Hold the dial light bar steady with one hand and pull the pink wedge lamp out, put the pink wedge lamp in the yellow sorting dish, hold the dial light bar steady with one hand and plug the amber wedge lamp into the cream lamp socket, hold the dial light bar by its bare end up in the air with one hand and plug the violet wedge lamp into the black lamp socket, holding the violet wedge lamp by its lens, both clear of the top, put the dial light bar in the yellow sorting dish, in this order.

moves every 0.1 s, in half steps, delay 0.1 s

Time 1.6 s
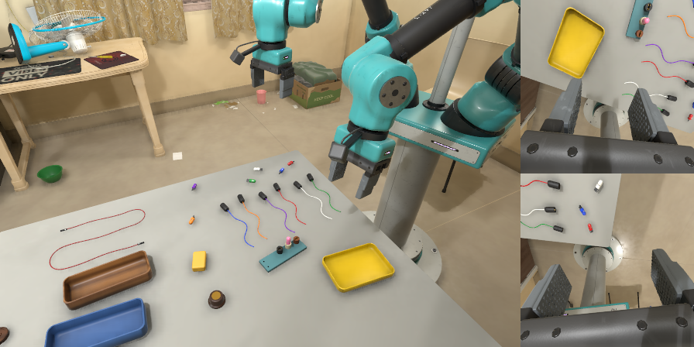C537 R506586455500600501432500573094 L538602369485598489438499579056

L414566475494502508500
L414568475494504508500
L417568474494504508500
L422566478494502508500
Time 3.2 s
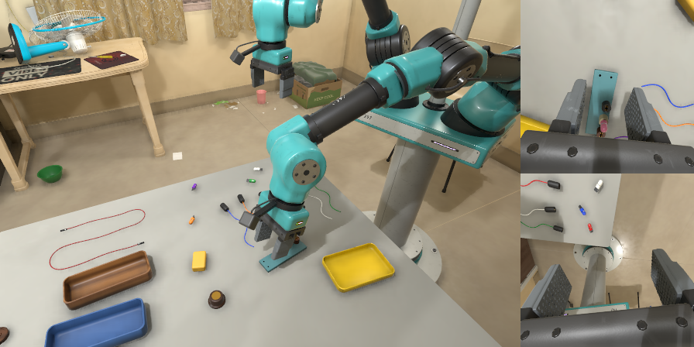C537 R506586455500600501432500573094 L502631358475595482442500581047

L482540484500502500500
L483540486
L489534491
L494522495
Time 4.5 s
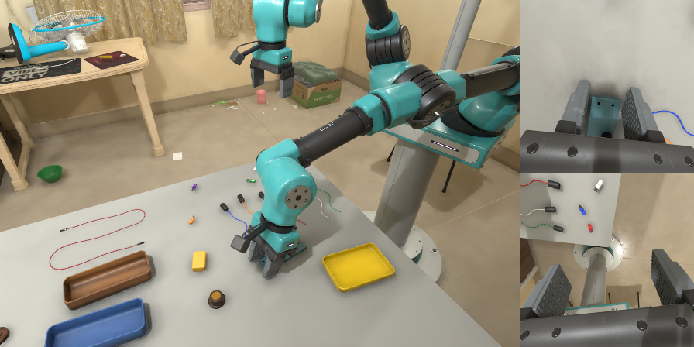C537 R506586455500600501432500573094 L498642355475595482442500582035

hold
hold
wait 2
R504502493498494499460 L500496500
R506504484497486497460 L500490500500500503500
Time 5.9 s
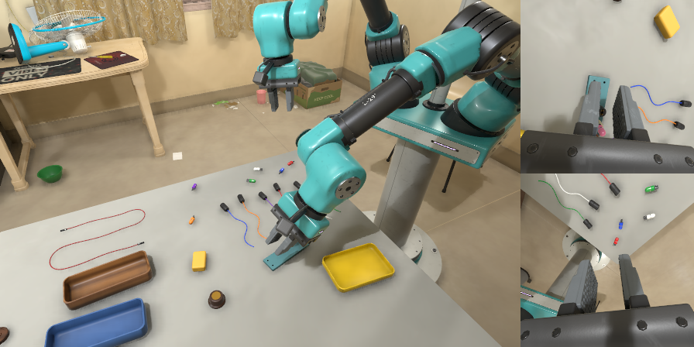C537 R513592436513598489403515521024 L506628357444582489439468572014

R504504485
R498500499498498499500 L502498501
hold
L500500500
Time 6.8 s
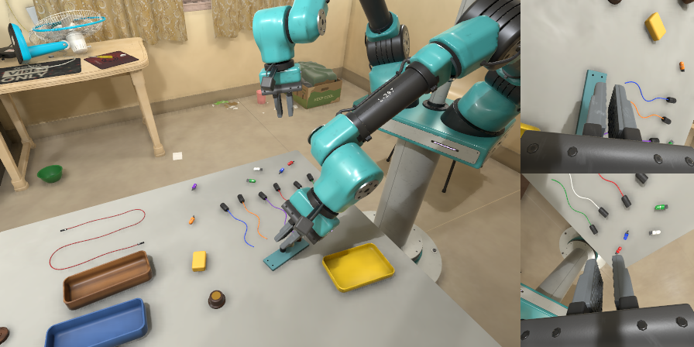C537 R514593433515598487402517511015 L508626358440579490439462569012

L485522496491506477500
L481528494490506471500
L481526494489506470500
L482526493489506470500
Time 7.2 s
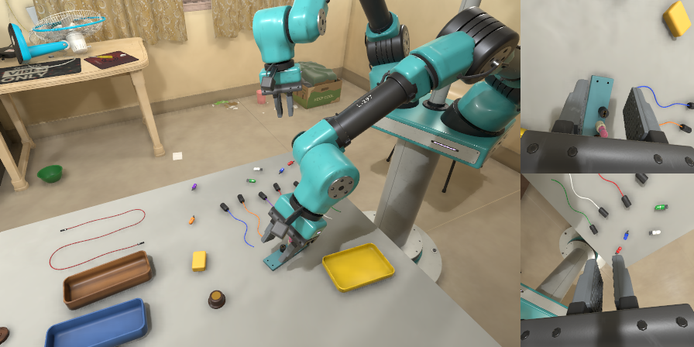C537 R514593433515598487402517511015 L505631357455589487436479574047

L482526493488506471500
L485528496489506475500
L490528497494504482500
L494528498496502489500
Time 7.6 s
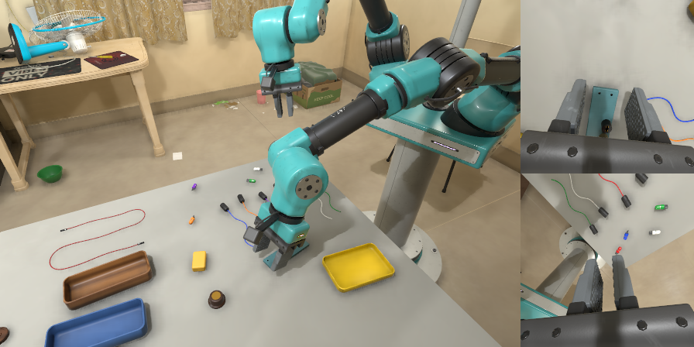C537 R514593433515598487402517511015 L502637356473595482437497578047

L497524500
L498516499
L500512500
hold
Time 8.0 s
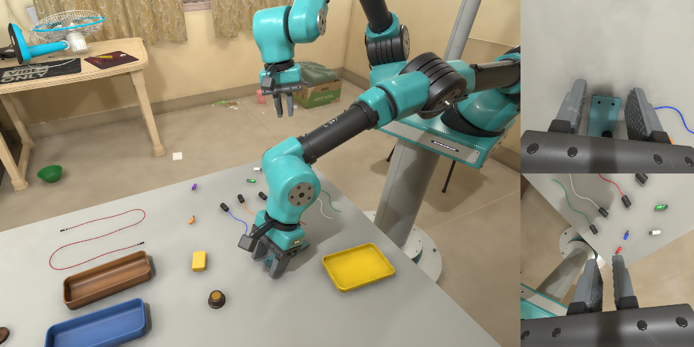C537 R514593433515598487402517511015 L501642356476595481438500578047

L500502500
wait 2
L500502500500500500460
L500502500500500500460
L500502500500500500460
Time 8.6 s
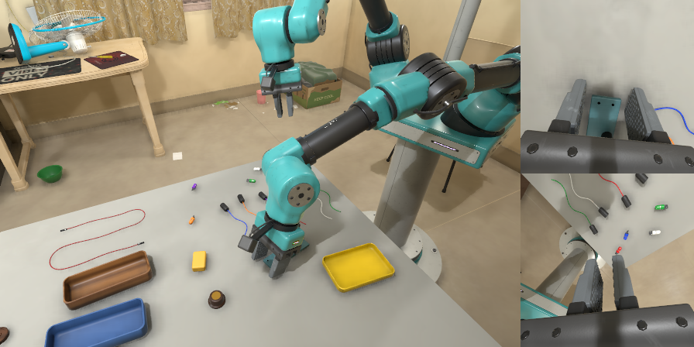C537 R514593433515598487402517511015 L501642356476595481438500578043

L500502500500500500461
hold
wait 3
R502502494497494500500 L500498500502500501500
R504504485495488503500 L501492498504502501500
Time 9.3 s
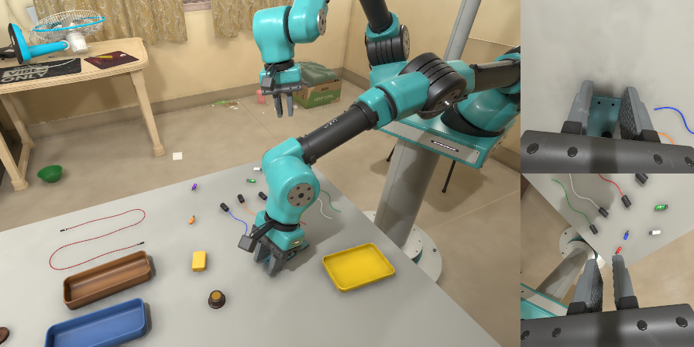C537 R514593433515598487402517511015 L501642356476595481438500578033

R509508477492482504500 L506480500512504502500
R513512466486474504500 L509472502520508507500
R515514458483468504500 L513466503532512512500
R516514456482464506500 L519462506541516516500
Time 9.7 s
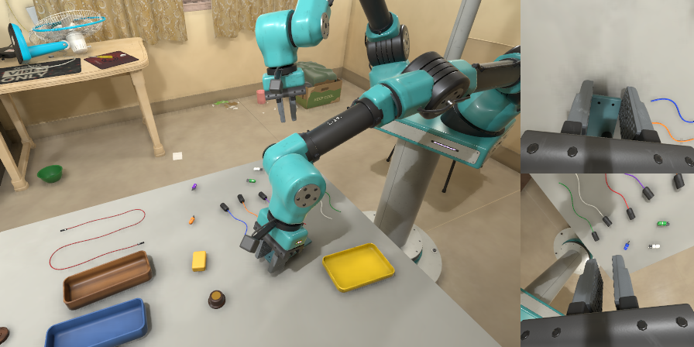C537 R516595428515597482401515496015 L502638356473596490441492580033

R516516456482464506500 L522460508543516523500
R516518456482466506500 L522460508545512530500
R515520458482466506500 L525466508543508536500
R514518459484468507500 L525468508539502541500
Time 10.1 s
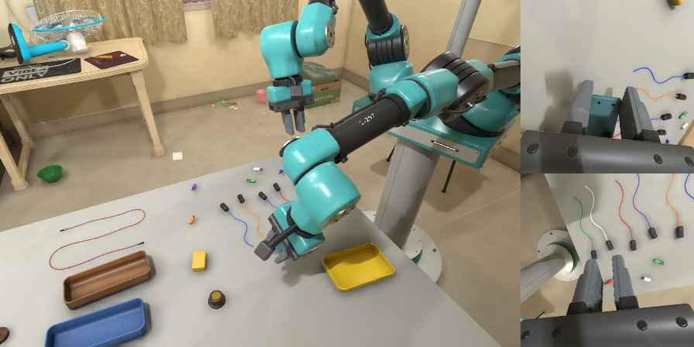C537 R520598418518595473406508468015 L506630357458588523454457578033

R515518460485470506500 L525472508533494544500
R515522460483468504500 L528478508527488546500
R514522462483468504500 L528486508521480544500
R514522462485470506500 L528492508516472540500
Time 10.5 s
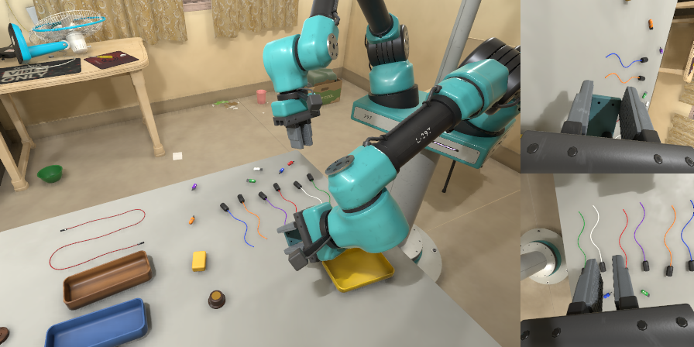C537 R523603409521592466416499445015 L511625359431561539471428563033

R514522462485472506500 L526500509510466535500
R515526463486472504500 L526504506505464531500
R514526462485470506500 L526510506503462524500
R513526463485470506500 L523512507500464516500
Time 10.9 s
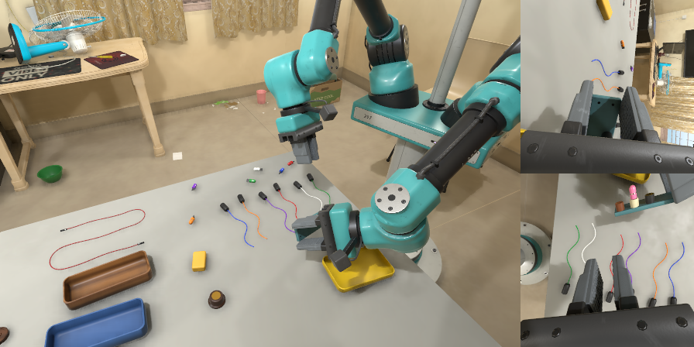C537 R526608400526589462431489428015 L517624361410537523479416551033

R514528462485470506500 L520514507499464510500
R514530462485470506500 L516514506499466507500
R514530462483470504500 L515516504497472503500
R514532465485470503500 L512516505499478502500
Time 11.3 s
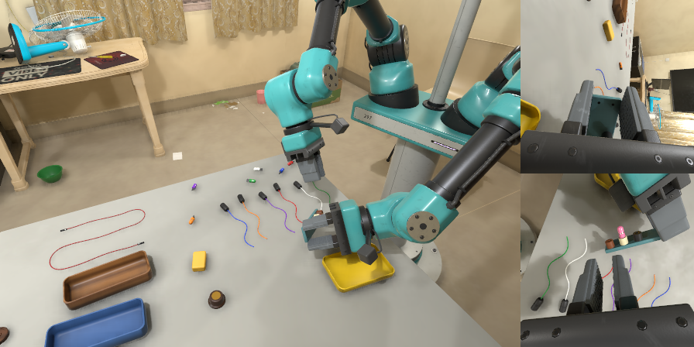C537 R529614392532585458450478416015 L521627362404528497473414544033

R514532468487474502500 L507512501500486500500
R514532468489480504500 L503510500500494500500
R515530473493488502500 L502508501
R514528480496494502500
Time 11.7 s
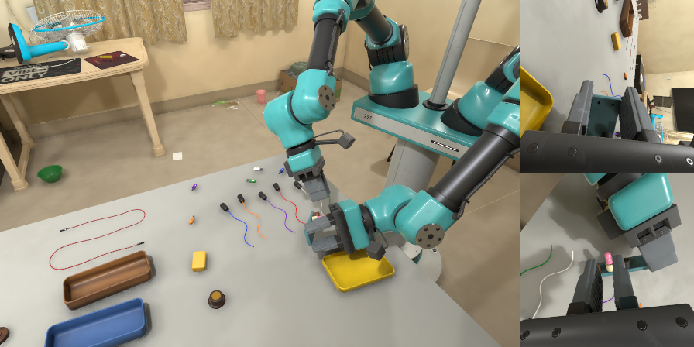C537 R533621384538582457468468411015 L523629363405528486469415542033

R509520486
R505512494
R503506497500500500500
hold
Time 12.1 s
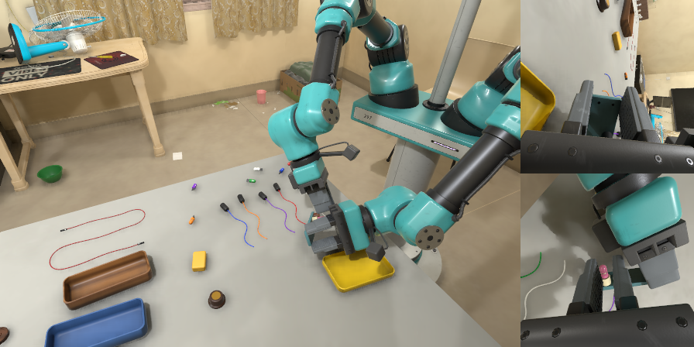C537 R535626381539581457471466410015 L523630363405528486469415542033

hold
hold
R502508501501500498500
R504516501503498500500
R506524500504498498500
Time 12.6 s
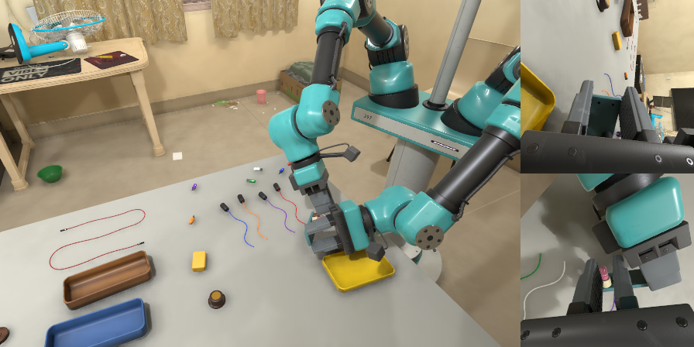C537 R535627381539581457471466410015 L523630363405528486469415542033

R507524498
R507520498
R507512495
hold
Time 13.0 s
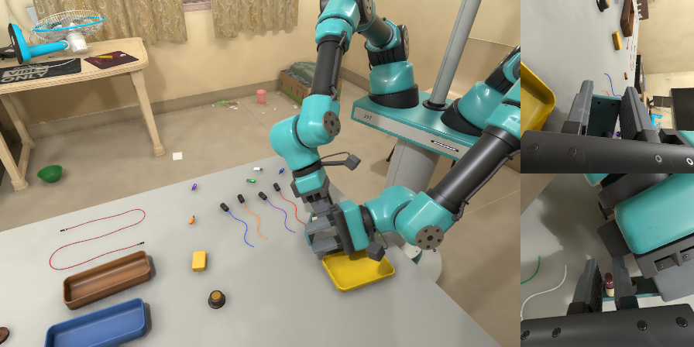C537 R536631381540582459472468409015 L523630363405528486469415542033

hold
hold
R500500500500500500484
hold
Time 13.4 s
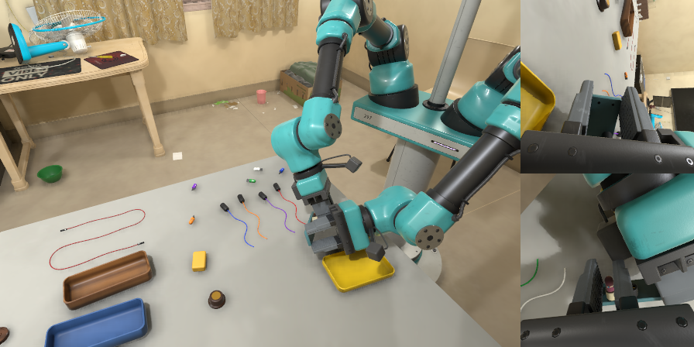C537 R537632381540582459472468409015 L523630363405528486469415542033

hold
hold
hold
hold
L500500500500500500510
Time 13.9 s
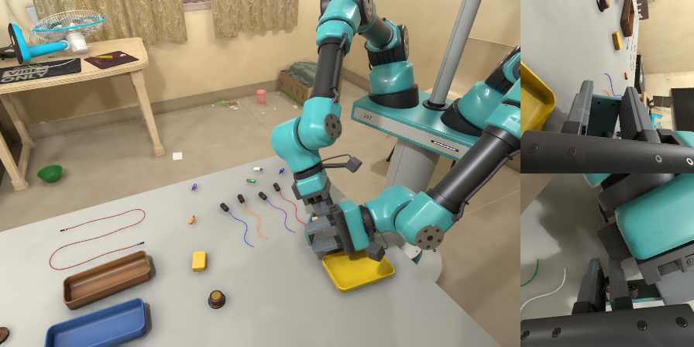C537 R537632381540582459472468409009 L523630363405528486469415542033

L500500500500500500509
hold
hold
L499500502500502500500
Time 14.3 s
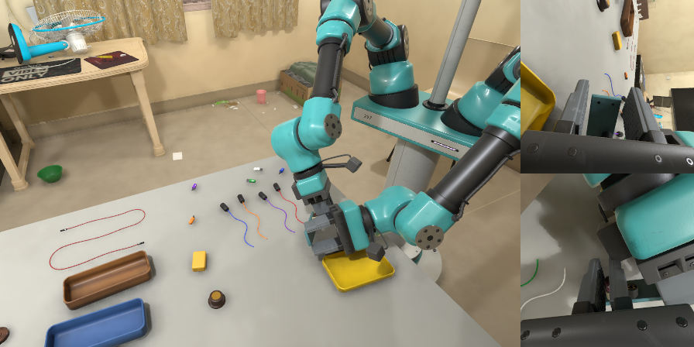C537 R537632381540582459472468409009 L523630363405528486469415541042

L499502502503508497500
L497502503505516491500
L498502506508524488500
L496504507510528485500
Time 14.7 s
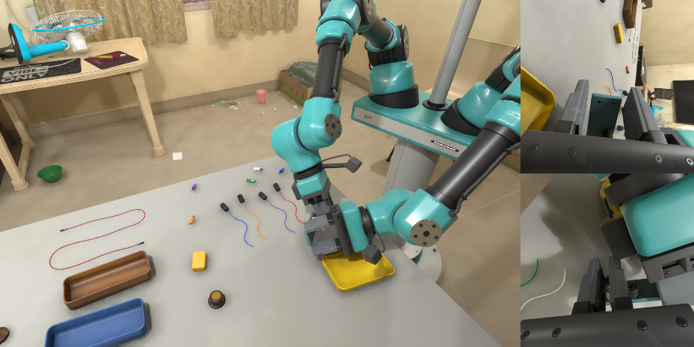C537 R537632381540582459472468409009 L522630364405532495469415542042

L496506507511530483500
L495506509513536482500
L494506510515542479500
L494508513517544477500
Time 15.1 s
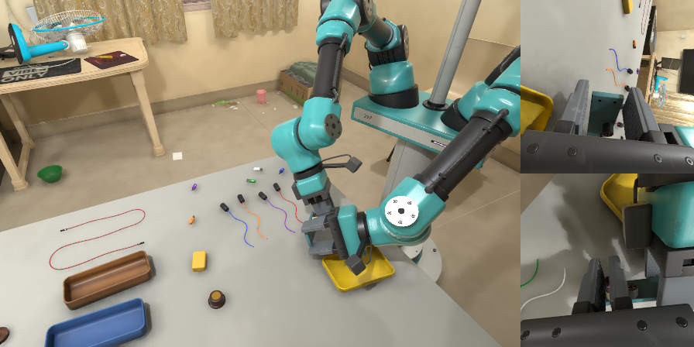C537 R537632381540582459472468409009 L522632365412542523470414542042

L496510515518546476500
L496510517518548476500
L497510519518550476500
L499512517515544479500
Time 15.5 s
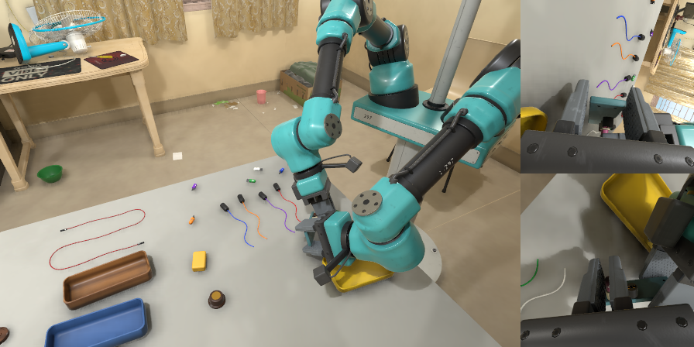C537 R537632381540582459472468409009 L521633369436551557469414541042

L501510514510530485500
L501506511506516492500
L500502506503506497500
L500500503
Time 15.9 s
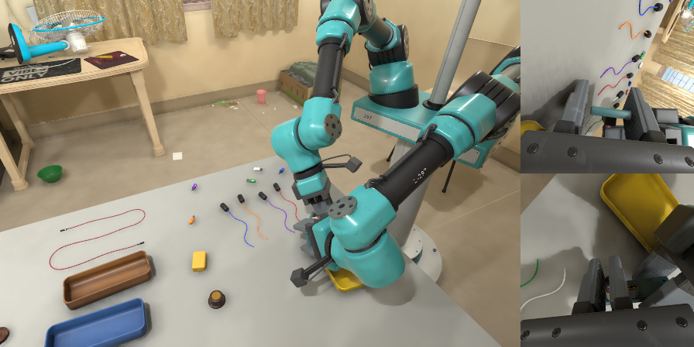C537 R537632381540582459472468409009 L521635371454552572469415542042

hold
hold
L500500500500500500460
L500500500500500500460
L500500500500500500460
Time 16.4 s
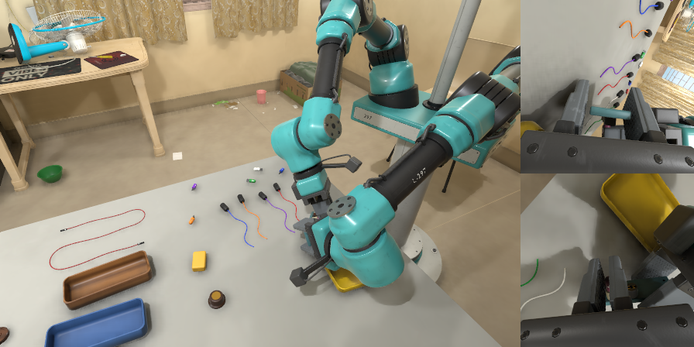C537 R537632381540582459472468409009 L521635372454552572468415542040

hold
hold
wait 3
R504498498
R510496498
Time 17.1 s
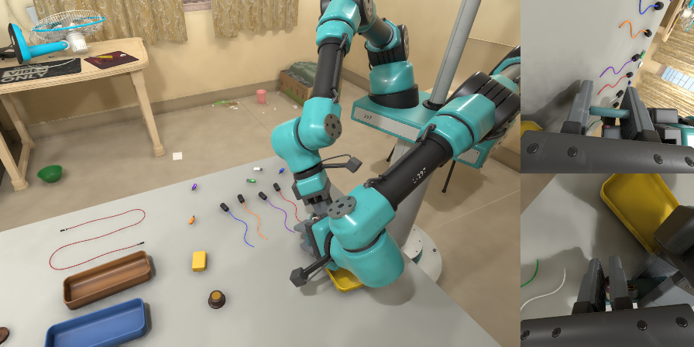C537 R537632380540582459472468409009 L521635372454552572468415541033

R517492499
R521490497
R521490497
R514492499 L497500500
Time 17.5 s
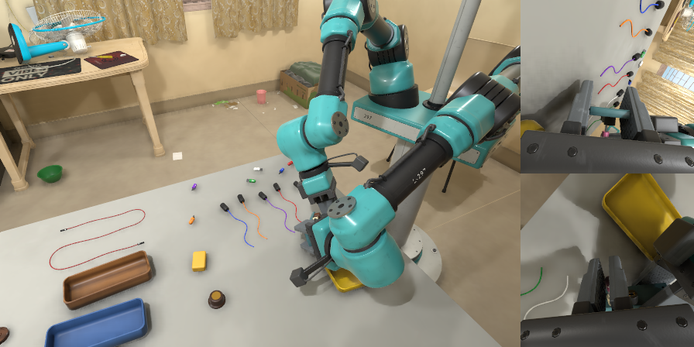C537 R540631380540582459472468409009 L522635372454552572468415542033

R508496499
hold
R500500500
hold
R499498502
R496492505
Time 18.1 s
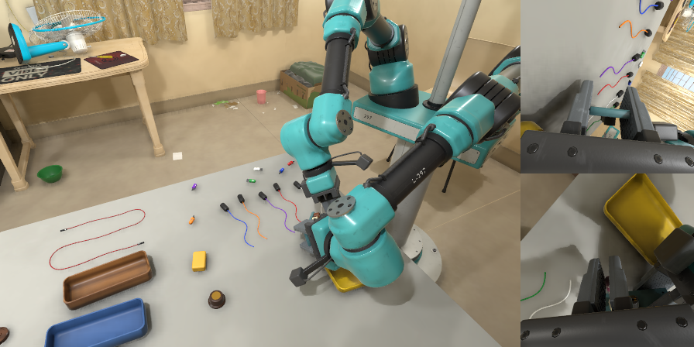C537 R542630380540582459472468409009 L521635372454552572468415542033

R492484506
R491470508 L503496497
R492460506 L507490495498500499500
R501456496502498501500 L522482487497502495500
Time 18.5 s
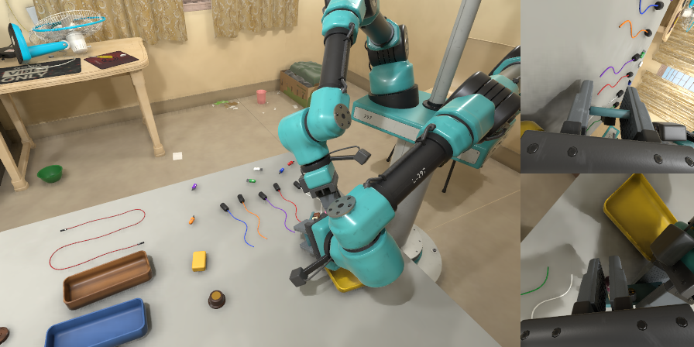C537 R540626381540582459472468409009 L521635371454552572468415542033

R510460482503496503500 L538474474495504488500
R520470470506490508500 L558468460491504482500
R527482462510484513500 L571466453488506480500
R531496461514478520500 L581466445487508478500
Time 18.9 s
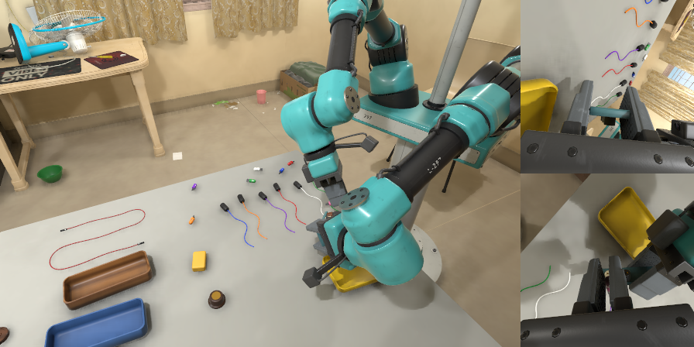C537 R542618378539584462476470408009 L529630366460559570462419546033

R527508462516472524500 L585470443487508476500
R524522465518470525500 L586476445488506474500
R526530467519470527500 L588482443488508474500
R526538467516470527500 L588490443487508476500
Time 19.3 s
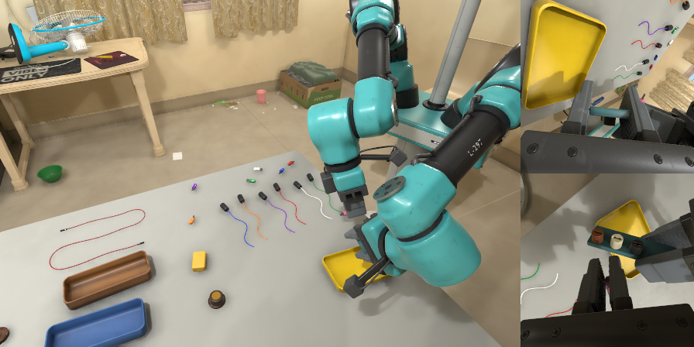C537 R548619370530593480500479402009 L548623354475571566452432555033

R523546467516470527500 L588496443485508474500
R520550473515476523500 L578498448487506476500
R517550477511480518500 L563502456490506481500
R510544485508486512500 L542502472495504488500
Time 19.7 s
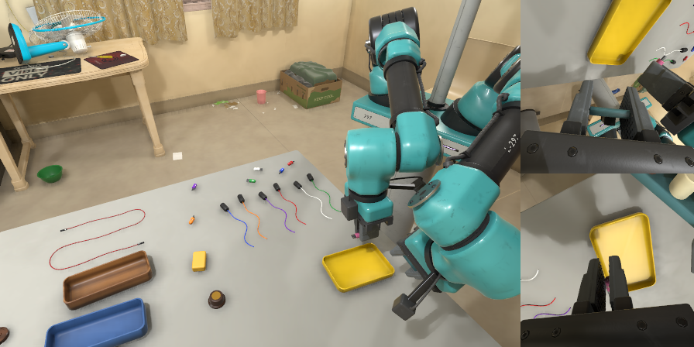C537 R553628363514599498524494403009 L566621342492580559444447564033

R506540492505494507500 L523502485496502492500
R503528497
R501518498
R500508500 L500500500
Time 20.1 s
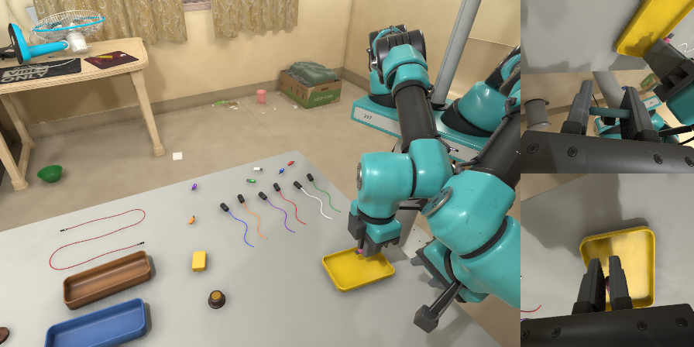C537 R555637361508600502530500405009 L573621338498582557442453566033

hold
hold
R499502502
R499506504500498500500
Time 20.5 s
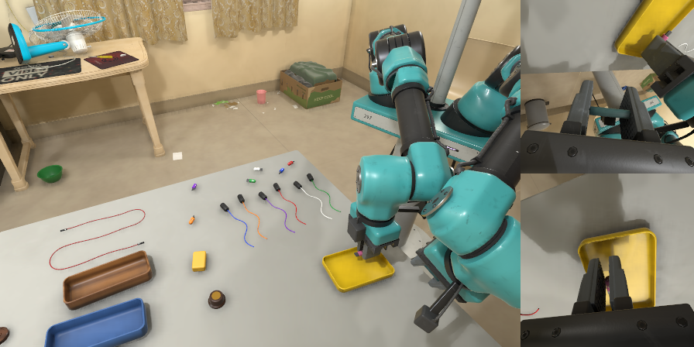C537 R555638361508600502530500405009 L573621338498582557442453566033

R498510506500496500500
R499510504
R499510504
R500510503
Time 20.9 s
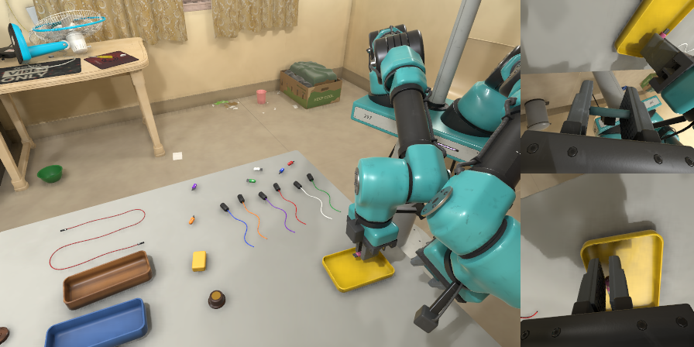C537 R554640362508600502532499405009 L573621338498582557442453566033

R500512500
R498512499
R498512499
R500510500
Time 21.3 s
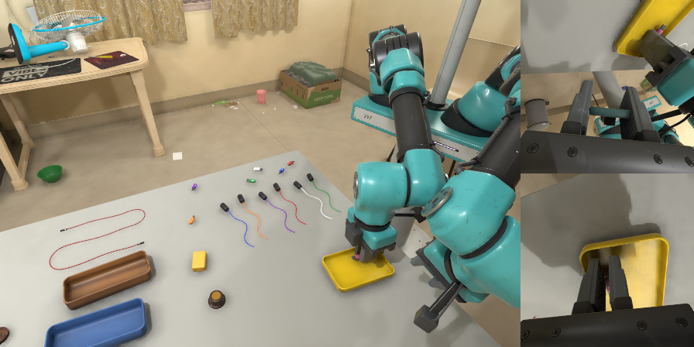C537 R554642362508600502532500405009 L572621338498582557442453566033

R500510500
R500500500
hold
hold
hold
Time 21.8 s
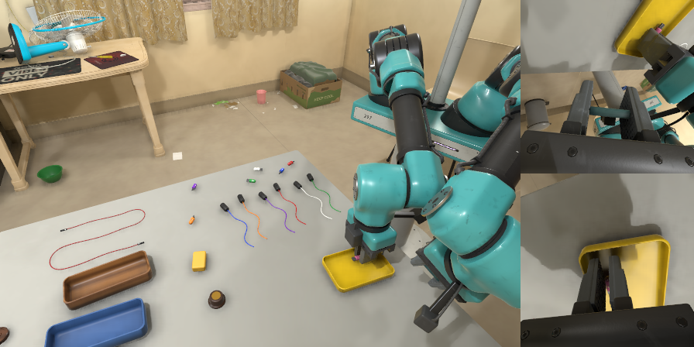C537 R554643362508600502532500405009 L572621338498582557442453566033

hold
hold
R500500500500500500510
R500500500500500500506
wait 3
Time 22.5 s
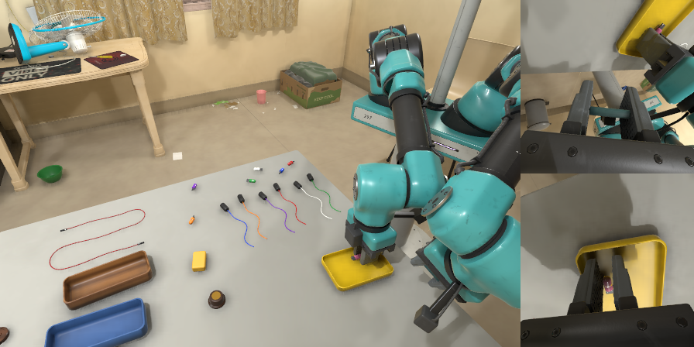C537 R554643362508600502532500405015 L572621338498582557442453566033

hold
R500494500
R499486502
R493470502500504500500
R483458504498510499500
